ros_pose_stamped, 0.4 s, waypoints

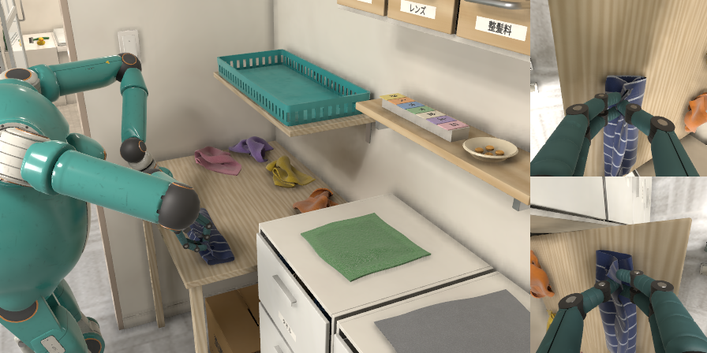R 404 -124 57, 48 0 -88, -88 0 -48, 0, tips 0 -7 143, 12 5 145, -12 4 145. L 397 109 57, 48 0 -88, 88 1 48, 0, tips 0 7 146, 12 -5 147, -12 -5 147. Base. Camera 87 -1371 868, 34 84 -43, 92 -39 -3
right_pose: {position: {x: 0.4039, y: -0.1237, z: 0.0572}, orientation: {x: -0.684, y: 0.687, z: -0.176, w: 0.174}}
right_gripper: {position: 0.0000}
right_thumb: {thumb_x: 0.0000, thumb_y: -0.0068, thumb_z: 0.1433}
right_index: {index_x: 0.0115, index_y: 0.0047, index_z: 0.1452}
right_middle: {middle_x: -0.0115, middle_y: 0.0041, middle_z: 0.1449}
left_pose: {position: {x: 0.3967, y: 0.1092, z: 0.0573}, orientation: {x: 0.682, y: 0.689, z: 0.174, w: 0.173}}
left_gripper: {position: 0.0000}
left_thumb: {thumb_x: 0.0000, thumb_y: 0.0066, thumb_z: 0.1459}
left_index: {index_x: 0.0115, index_y: -0.0048, index_z: 0.1471}
left_middle: {middle_x: -0.0115, middle_y: -0.0045, middle_z: 0.1472}
base: {forward: 0.0000, left: 0.0000, turn_left: 0.000}

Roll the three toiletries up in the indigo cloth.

right_pose: {position: {x: 0.3983, y: -0.1234, z: 0.0495}, orientation: {x: -0.682, y: 0.684, z: -0.186, w: 0.179}}
right_gripper: {position: 0.0001}
right_thumb: {thumb_x: 0.0000, thumb_y: 0.0038, thumb_z: 0.1381}
right_index: {index_x: 0.0115, index_y: -0.0043, index_z: 0.1411}
right_middle: {middle_x: -0.0115, middle_y: -0.0048, middle_z: 0.1407}
left_pose: {position: {x: 0.3913, y: 0.1095, z: 0.0491}, orientation: {x: 0.680, y: 0.687, z: 0.182, w: 0.181}}
left_thumb: {thumb_x: 0.0000, thumb_y: -0.0117, thumb_z: 0.1362}
left_index: {index_x: 0.0115, index_y: 0.0097, index_z: 0.1402}
left_middle: {middle_x: -0.0115, middle_y: 0.0100, middle_z: 0.1403}
base: {forward: 0.0000, left: 0.0002, turn_left: 0.000}
